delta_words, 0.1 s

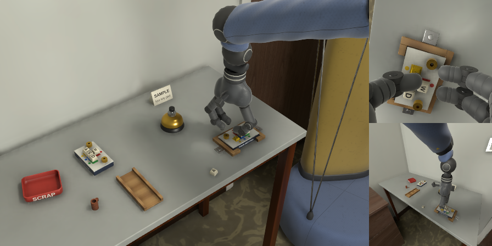R 133 871 1026, 0 100 1, -78 -1 62, 19, tips 0 -23 161, 15 19 160, -15 19 160. Camera 919, 0 64 77, 100 0 0

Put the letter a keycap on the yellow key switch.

R left 6 down 1 near 15 cw 20 close 2t500501497i500501500m500500500
